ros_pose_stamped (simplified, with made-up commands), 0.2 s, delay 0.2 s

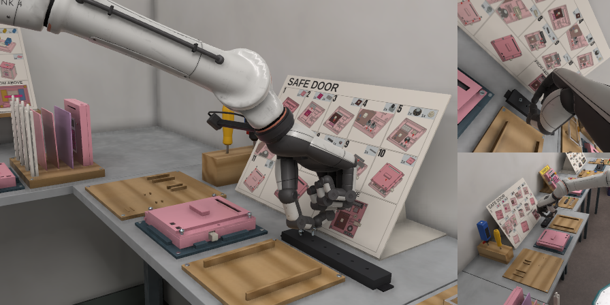R 259 -681 31, -18 -12 -98, 54 -84 0, 0, tips 24 55 155, 26 77 158, 9 62 100, -14 58 89, -30 56 80. Base. Camera -509 -517 362, 97 -2 -25, -2 -100 1
pose: {position: {x: 0.2590, y: -0.6808, z: 0.0306}, orientation: {x: 0.954, y: 0.281, z: -0.105, w: 0.031}}
gripper: {position: 0.0000}
thumb: {thumb_x: 0.0245, thumb_y: 0.0548, thumb_z: 0.1549}
index: {index_x: 0.0260, index_y: 0.0774, index_z: 0.1576}
middle: {middle_x: 0.0094, middle_y: 0.0616, middle_z: 0.1004}
ring: {ring_x: -0.0140, ring_y: 0.0580, ring_z: 0.0887}
little: {little_x: -0.0302, little_y: 0.0563, little_z: 0.0802}
base: {forward: 0.0000, left: 0.0000, turn_left: 0.000}

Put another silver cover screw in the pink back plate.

pose: {position: {x: 0.2677, y: -0.6423, z: 0.0531}, orientation: {x: 0.954, y: 0.281, z: -0.105, w: 0.030}}
thumb: {thumb_x: 0.0243, thumb_y: 0.0573, thumb_z: 0.1539}
index: {index_x: 0.0261, index_y: 0.0755, index_z: 0.1566}
middle: {middle_x: 0.0092, middle_y: 0.0615, middle_z: 0.1008}
ring: {ring_x: -0.0142, ring_y: 0.0583, ring_z: 0.0885}
little: {little_x: -0.0296, little_y: 0.0563, little_z: 0.0800}
base: {forward: 0.0001, left: 0.0002, turn_left: 0.000}
